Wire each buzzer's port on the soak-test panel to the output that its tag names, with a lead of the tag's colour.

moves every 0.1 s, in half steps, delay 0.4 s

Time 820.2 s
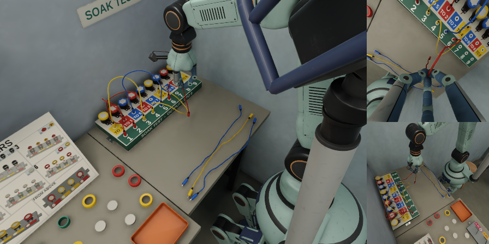C549 R494642407499600503553498585000t500494648i503504649m489505648e561555353

R471536467497538501500
R471534467499538502500
R472534469500538500500
R479536476500536500500
R487538483500532500500
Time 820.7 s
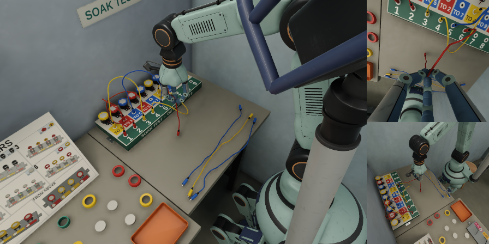C549 R487650397500600500579500561000t500494648i503504649m489505648e557557354

R498542489499526502500
R504542495499522502500
R516544503500518500500
R523544508500516500500
R526544511500514500500
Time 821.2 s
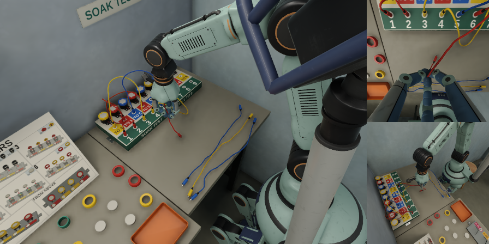C549 R481660389501600500595499532000t500494648i503504649m489505648e551559355

R528544512500512500500
R528540512500508500500
R530538512500508500500
R530536512500506500500
R530534512500504500500
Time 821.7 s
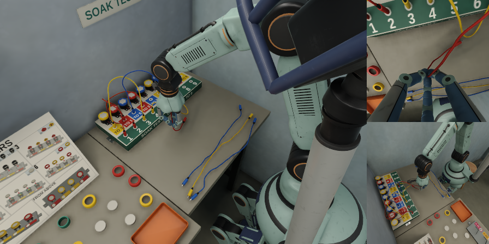C549 R485672390500600500599500514000t500494648i503504649m489505648e549560357

R532532513502504501500
R532530513502504501500
R532528513500504500500
R528526512
R524524510500502500500
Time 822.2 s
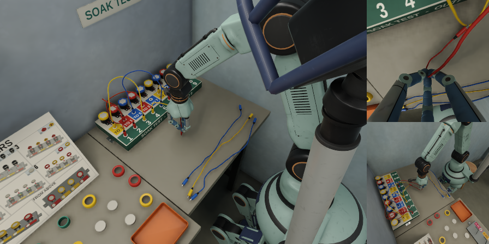C549 R493682394500600499600500508000t500494648i503504649m489505648e549561360

R518518508
R513514505
R508508503500502500500
hold
hold
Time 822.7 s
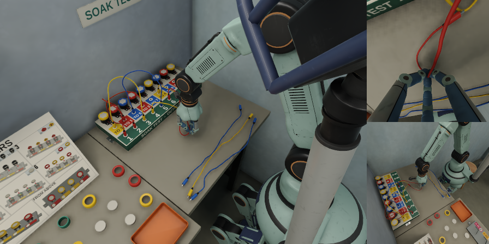C549 R501690397500600500600501505000t500494648i503504649m489505648e548562362

R500500500
hold
hold
hold
hold
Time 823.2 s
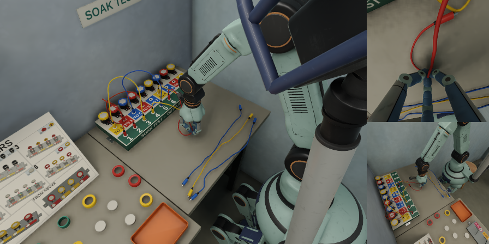C549 R503692397500600500600500504000t500494648i503504649m489505648e548562363

hold
hold
hold
hold
hold
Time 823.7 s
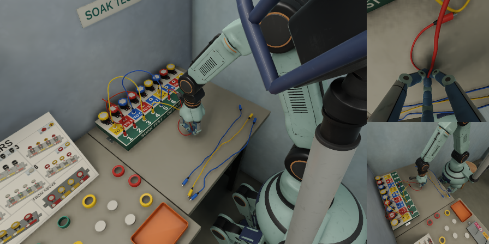C549 R503692397500600500600500504000t500494648i503504649m489505648e548562363

hold
hold
Rm513494492
Rm497502500
hold
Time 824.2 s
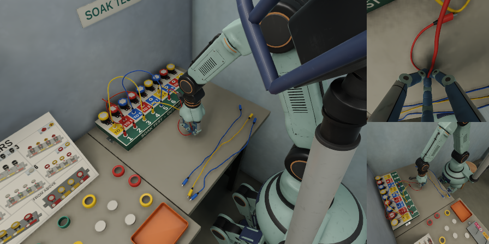C549 R503692397500600500600500504000t500494648i503504649m489505648e548562363

Rm497502500
Rm497502500
Rm497502500
Rm497502500
Rt500512493m497502499
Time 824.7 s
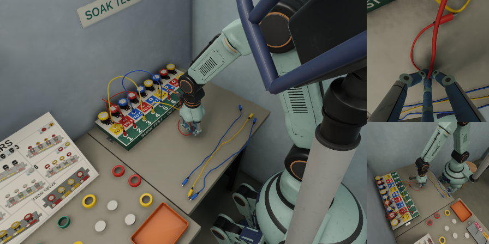C549 R503692397500600500600500504001t500496647i502506648m487507648e548562363

Rm497502499
Rm497502499
Rm497502499
Ri486484488m496502500
Rm497502500
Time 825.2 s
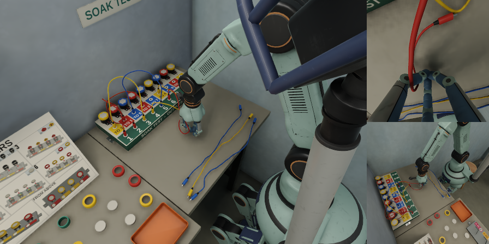C549 R503692397500600500600500504004t500497647i500507648m483510647e548562363

hold
R498500495
R496502488500498500500
R493502478500496500500
R488502473500496500500
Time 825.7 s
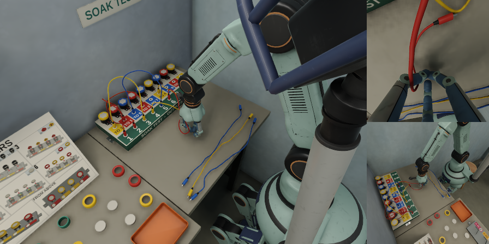C549 R503692397500600500600500504008t500497646i500508648m478512646e548562363

R486500468500494500500
R487500470
R491502476500496500500
R495502484
hold
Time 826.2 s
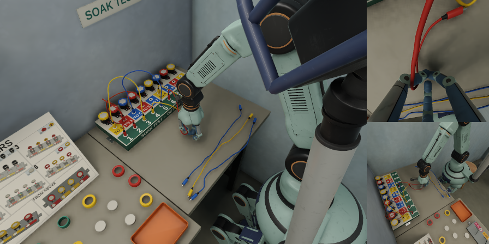C549 R501692393500600500600500506008t500497646i500508648m477513646e548562362

hold
R500500500
hold
hold
hold
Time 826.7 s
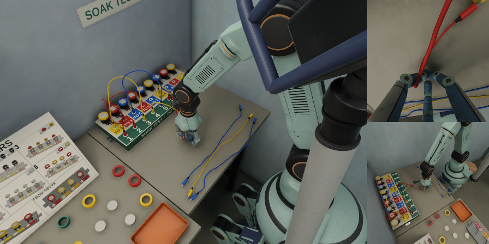C549 R499692388500600500600500509008t500497646i500508648m477513646e547562360

hold
hold
R499500497
R498500495500498500500
R497500490
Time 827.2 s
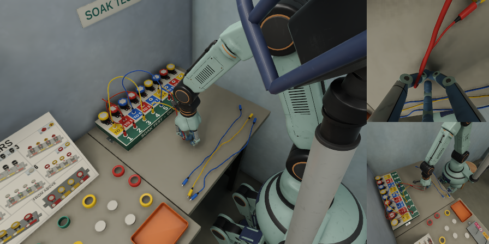C549 R499692388500600500600500509008t500497646i500508648m477513646e547562360

R496500488
R496500488500498500500
R495502490
R495502490500498500500
R495500490
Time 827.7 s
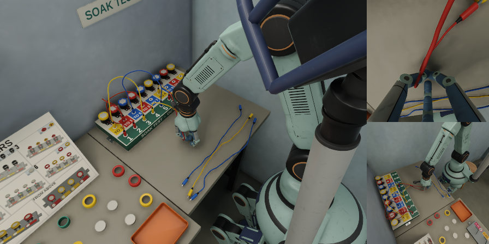C549 R499692387500600500600500510008t500497646i500508648m477513646e547562360

R498500489500498500500
R498500489
R496500488500498500500
R496500488
R495500490500498500500
